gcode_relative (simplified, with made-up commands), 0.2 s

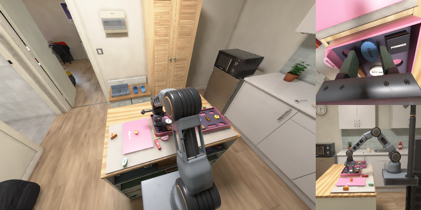R 520 27 964, 0 -1 -100, 100 -10 0, 48. Base. Camera 21 146 1581, 73 -18 -66, -24 -97 0

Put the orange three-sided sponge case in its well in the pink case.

G91 G1 X-2.7 Y34.8 Z9.6 A0.0 B-0.1 C-1.7 S54.7
